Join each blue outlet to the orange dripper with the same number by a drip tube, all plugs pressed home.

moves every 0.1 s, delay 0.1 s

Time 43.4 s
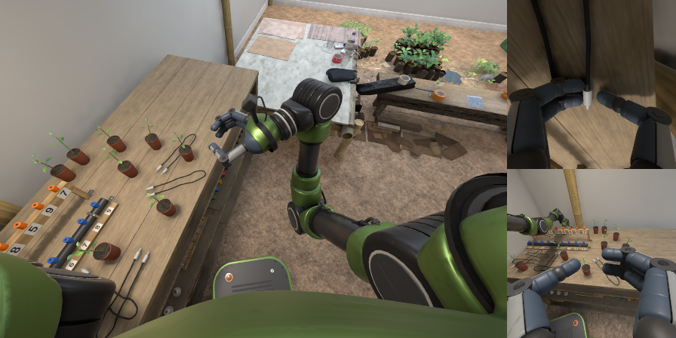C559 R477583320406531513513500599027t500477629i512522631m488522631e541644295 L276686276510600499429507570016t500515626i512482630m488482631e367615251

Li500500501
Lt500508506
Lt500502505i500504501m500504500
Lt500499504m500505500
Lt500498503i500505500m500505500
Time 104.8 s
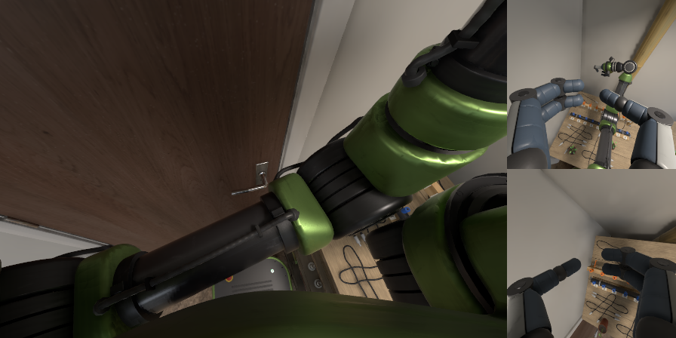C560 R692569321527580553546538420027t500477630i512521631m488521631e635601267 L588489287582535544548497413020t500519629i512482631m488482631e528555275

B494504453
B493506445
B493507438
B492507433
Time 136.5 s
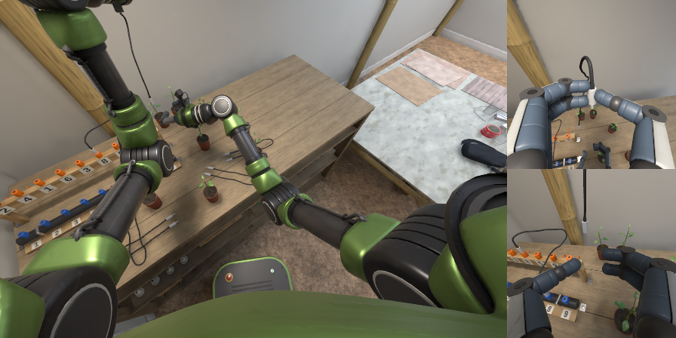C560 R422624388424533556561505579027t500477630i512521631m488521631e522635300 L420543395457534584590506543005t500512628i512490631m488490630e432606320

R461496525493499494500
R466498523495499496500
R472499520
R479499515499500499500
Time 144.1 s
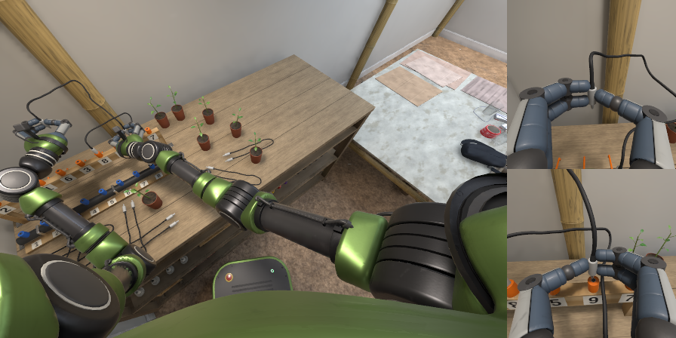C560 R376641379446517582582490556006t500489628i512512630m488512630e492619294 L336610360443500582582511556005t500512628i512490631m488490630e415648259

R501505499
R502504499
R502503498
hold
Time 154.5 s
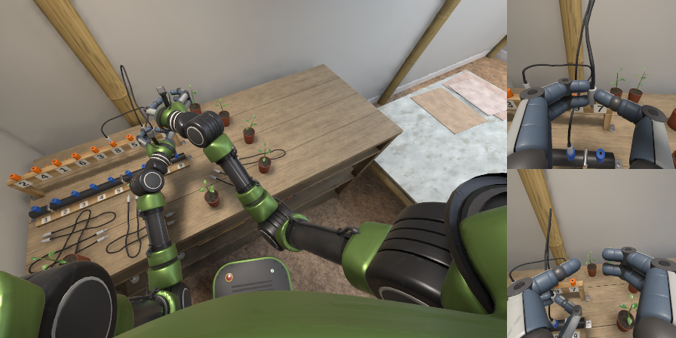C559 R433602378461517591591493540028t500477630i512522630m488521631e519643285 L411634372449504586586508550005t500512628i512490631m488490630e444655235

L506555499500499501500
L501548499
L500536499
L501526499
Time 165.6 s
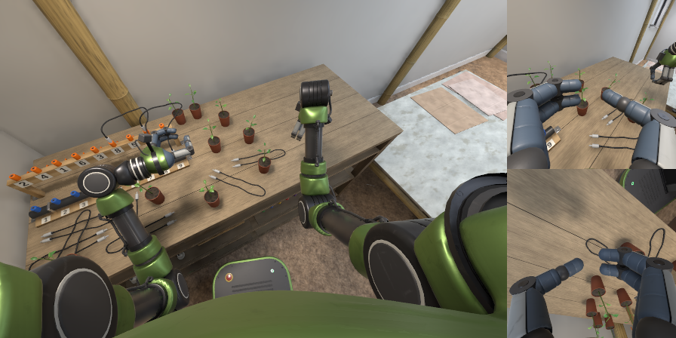C560 R545647379489599496453491412020t500481630i512518631m488518631e549643297 L445613349538517591592500462027t500523630i512479630m488479631e440655244

hold
R500499499 L500499499
R500495499e500495501 L500495499e499496502
R500488499e500488501 L500488499e499488502
R500479499e500480501 L500479498e499480502
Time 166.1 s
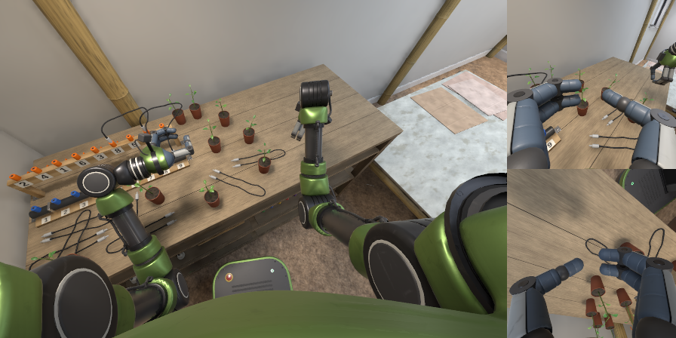C560 R545647378489599496453491412020t500481630i512518631m488518631e549644297 L445612349538517591592500462027t500523630i512479630m488479631e440655244

R500471499e500474503 L500472498e498476504
R500469499e500473504 L500469498e497475505
R500471499e500474503 L500471499e498475504
R500475499e500475501 L500475499e499475502
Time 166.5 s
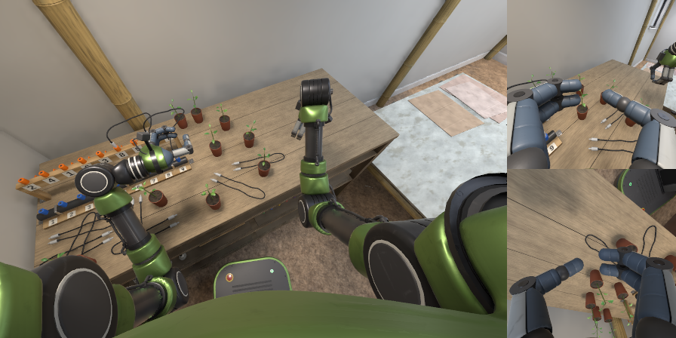C559 R545646379489599496453491412020t500481630i512518631m488518631e549644298 L445611349538517591592500462027t500523630i512479630m488479631e439656245

R500475499e500475500 L501476499e499475501
R500475499e500475500 L501476499e500475501
R501474499e500475500 L501474499e499475501
R501476499e500475500 L500476499e500475501
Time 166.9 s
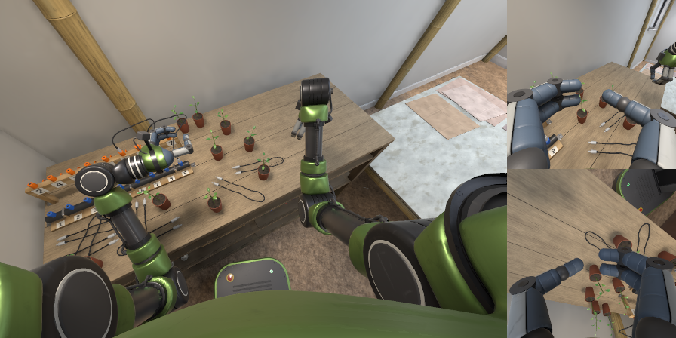C560 R545645378489599496453491412020t500481630i512518631m488518631e549644298 L445611349538517591592500462027t500523630i512479630m488479631e439656245

R500481499e500477497 L500481499e501475498
R500489499e500484497 L500489498e502483497
hold
hold
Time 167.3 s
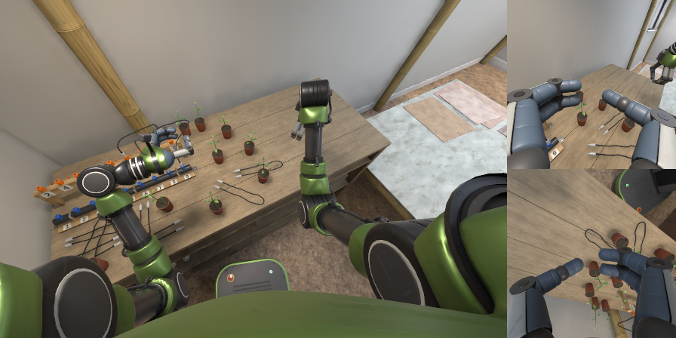C559 R545647379489599496453491412020t500481630i512518631m488518631e549644298 L445613349538517591592500462027t500523630i512479630m488479631e440655244

hold
B500501500
B499508505
B496522514
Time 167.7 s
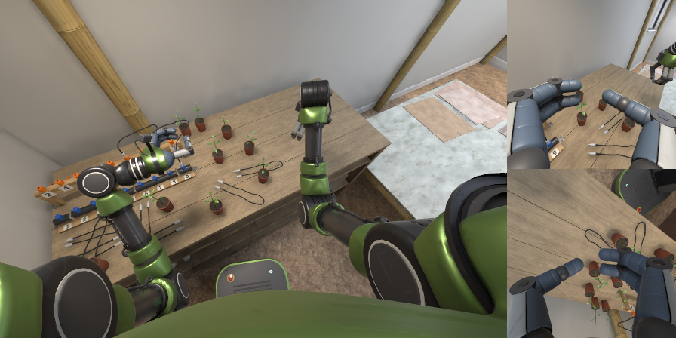C560 R545647379489599496453491412020t500481630i512518631m488518631e549643297 L445613349538517591592500462027t500523630i512479630m488479631e440655243

L497499498500500500500 B494536522
B493542525
B494538523
B496525515
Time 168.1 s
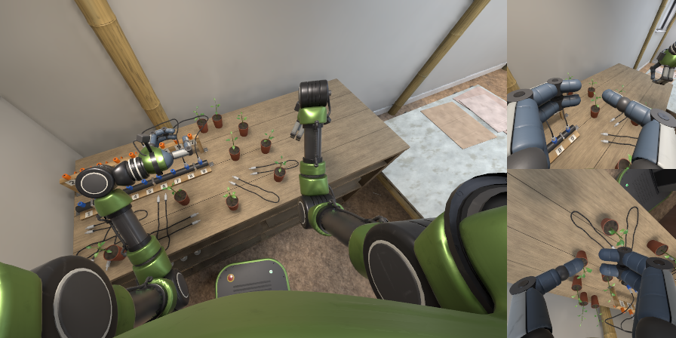C560 R544647378489599496453491412020t500481630i512518631m488518631e551643297 L444612348538517591592500462027t500523630i512479630m488479631e442655245

hold
hold
hold
hold
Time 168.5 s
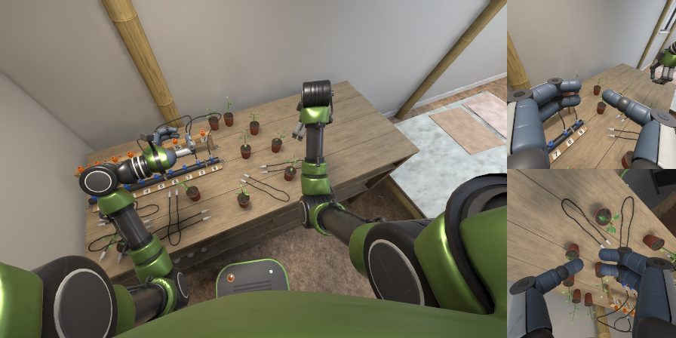C559 R547647379489599496453491412020t500481630i512518631m488518631e550643298 L447612349538517591592500461027t500523630i512479630m488479631e441655244

hold
hold
hold
hold
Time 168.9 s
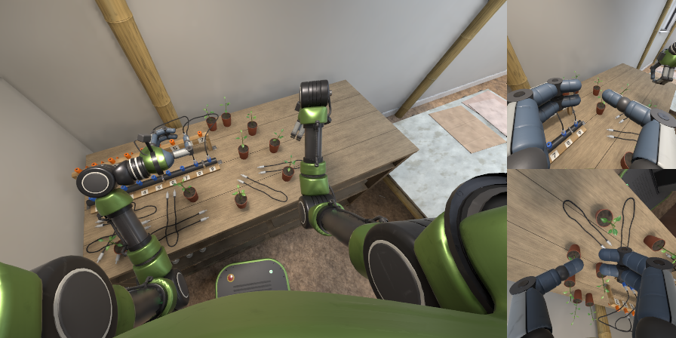C559 R545647378489599496453491412020t500481630i512518631m488518631e549643297 L445612349538517591592500462027t500523630i512479630m488479631e441655244

hold
hold
hold
hold
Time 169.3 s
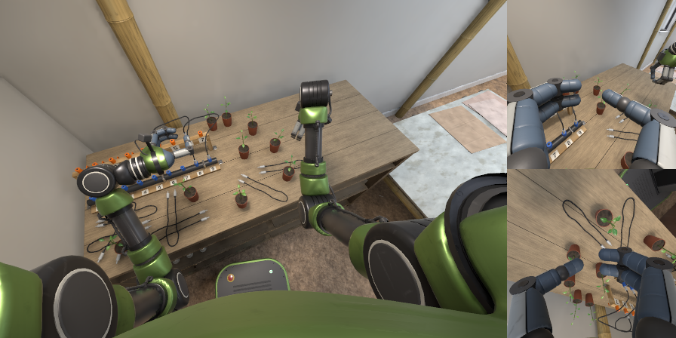C560 R545647379489599496453491412020t500481630i512518631m488518631e548643297 L445612349538517591592500462027t500523630i512479630m488479631e439655244

R489505494 L499505498
R478512490 L500512498
R463523484500501500500 L503521497
R452530479 L505528497500501500500
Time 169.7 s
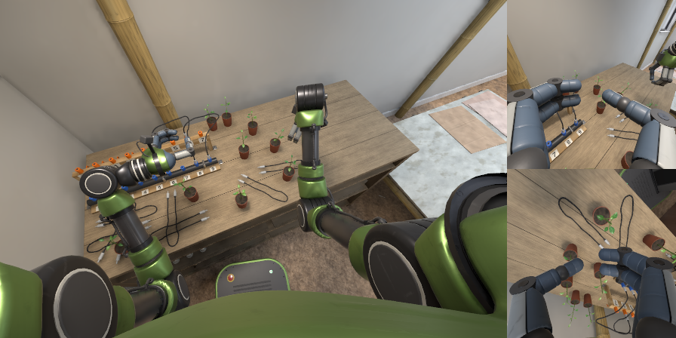C560 R541650377489599496453491412020t500481630i512518631m488518631e548644295 L446615349538517591592500462027t500523630i512479630m488479631e441655242

R444537475499501500500 L506533496
R440541473498501500500 L505536496
R439543473498501501500 L505537497
R438543472498500501500 L505537497499500500500
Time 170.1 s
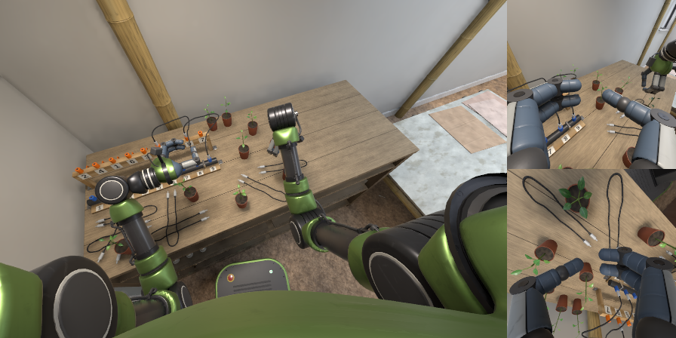C559 R521663369489599495452490413020t500481630i512518631m488518631e542648286 L447627348539517591592500461027t500523630i512479630m488479631e444655236

R440542471 L505536497
R442543471501499500500 L505534497
R451544473502499500500 L505529497
R462546477503499500500 L504523497501499500500
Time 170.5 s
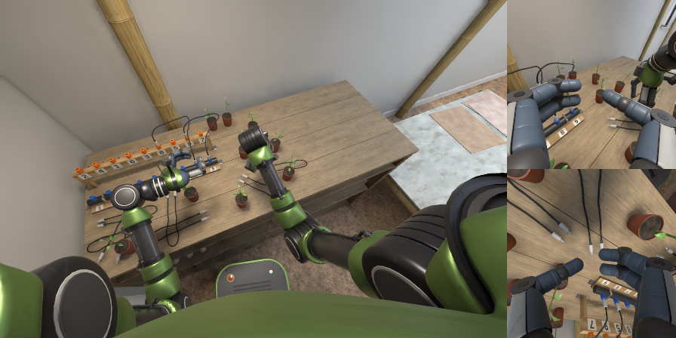C559 R500679359489599494452490413020t500481630i512518631m488518631e538650278 L449640347539518591592499461027t500523630i512479630m488479631e447655230

R477545485 L503514498
R488543491501499501500 L502508499
R496536496
R499528498
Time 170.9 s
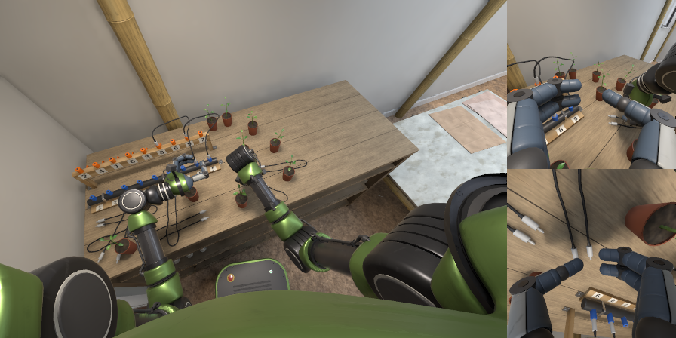C559 R491695354490599496453491412020t500481630i512518631m488518631e538652272 L450645347538517591592500462027t500523630i512479630m488479631e449654227

R501516499 L501499499
hold
hold
hold
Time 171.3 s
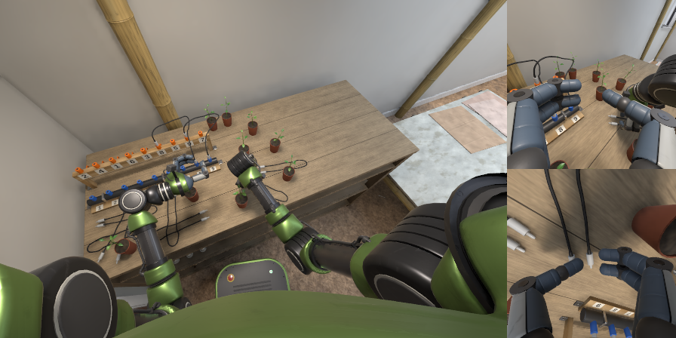C559 R491701354489599496453491412020t500481630i512518631m488518631e539652271 L450645347538517591592500462027t500523630i512479630m488479631e449654227

R500499499
R500499499500499500500
R497499498500494499500
R494499497500489499500
R491500495500484499500
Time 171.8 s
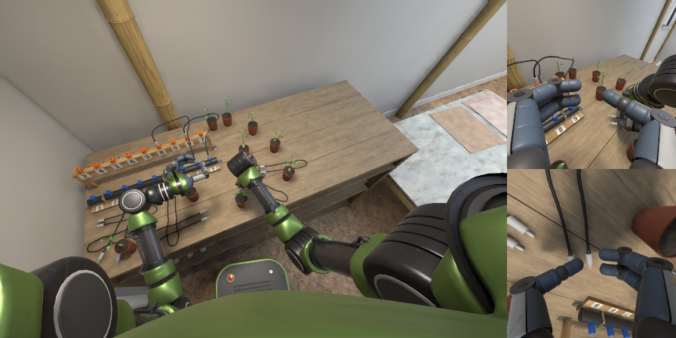C559 R490700354490599495457491410020t500481630i512518631m488518631e539652271 L450645347538517591592500462027t500523630i512479630m488479631e448654227

R490500495500483499500
R490500495500483498500
R490499496500483498500
R491499495500483498500
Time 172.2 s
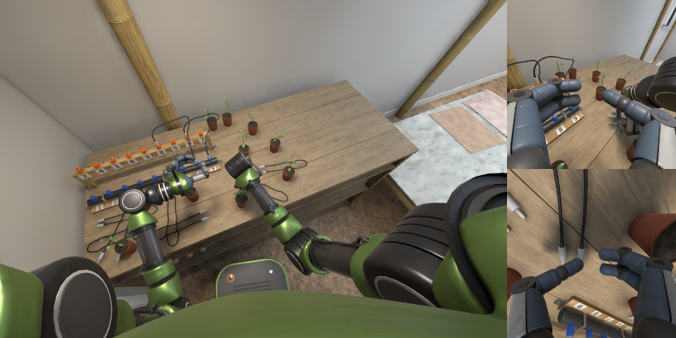C559 R487701353493600493476492403020t500481630i512518631m488518631e539652271 L450645347538517591592500462027t500523630i512479630m488479631e449654227

R491499496500484499500
R494499496500489499500
R497499498500494500500
hold
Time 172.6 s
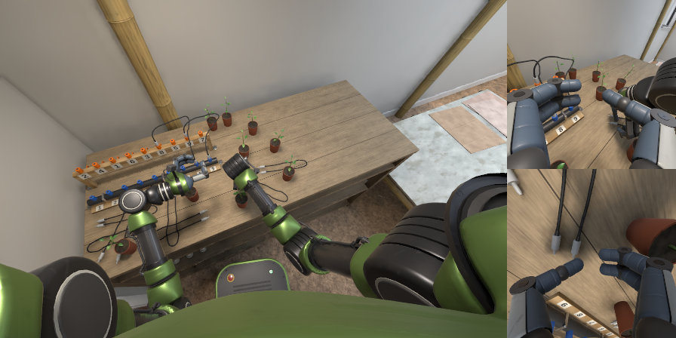C559 R484701351496600492493492401020t500481630i512518631m488518631e538652271 L450645347538517591592500462027t500523630i512479630m488479631e449654227

hold
hold
R503500500500505501500
R505500502500510502500
R508500504500517503500
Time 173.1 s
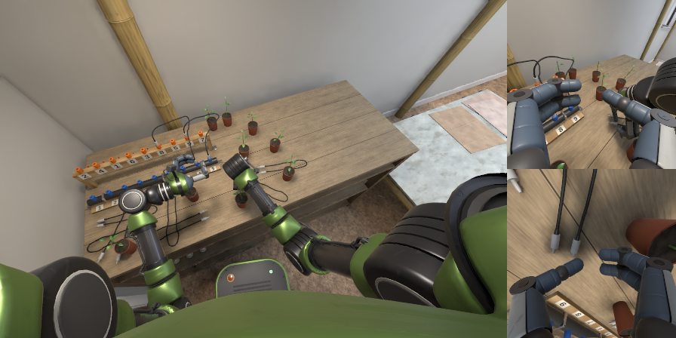C559 R484701351496600492492492401020t500481630i512518631m488518631e538652271 L450645347538517591592500462027t500523630i512479630m488479631e449654227

R510499506500520503500
R510499506501521503500
R509499505501519503500
R507500503501515503500
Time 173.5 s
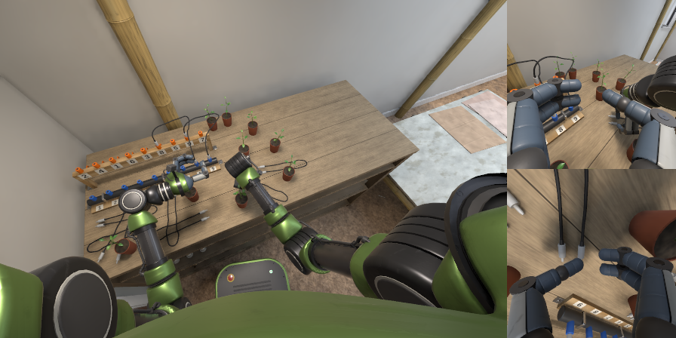C559 R487701353490599494471491405020t500481630i512518631m488518631e538652271 L450645347538517591592500462027t500523630i512479630m488479631e449654227

R505500502501511502500
R503500501501507501500
R502499500
hold
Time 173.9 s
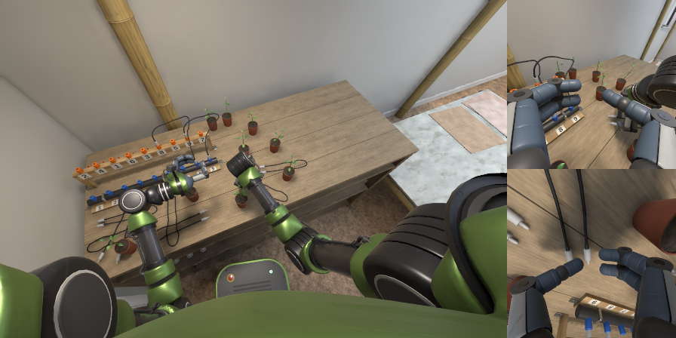C559 R489701355487599497457491410020t500481630i512518631m488518631e539652271 L450645347538517591592500462027t500523630i512479630m488479631e448654227

hold
hold
R504503497
R508508496500501501500
R510513495500502501500
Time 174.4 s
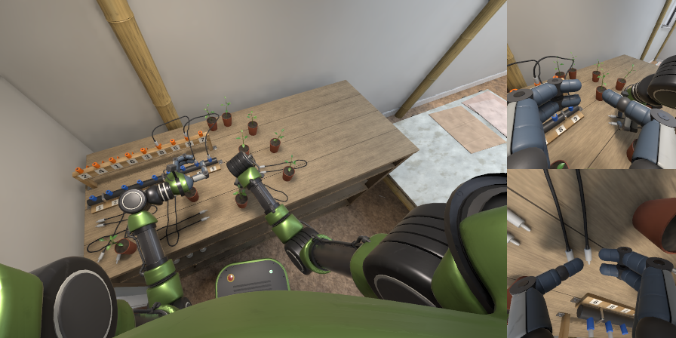C559 R489701355487599497456492411020t500481630i512518631m488518631e539652271 L450645347538517591592500462027t500523630i512479630m488479631e449654227

R509516496
R507520497
R504521498
R501517500
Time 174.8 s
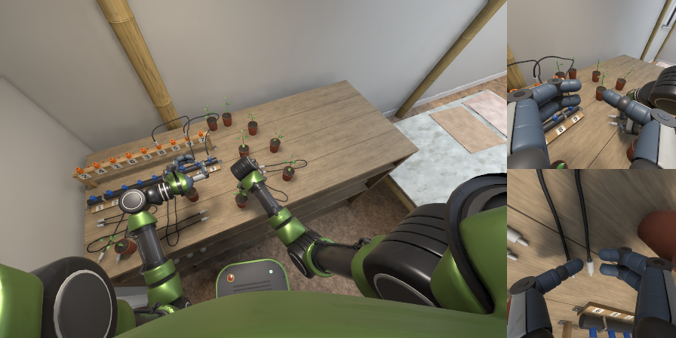C559 R492706353486599497455491411020t500481630i512518631m488518631e541653269 L450645347538517591592500462027t500523630i512479630m488479631e448654227

R500511500
hold
R500503499
R498503500
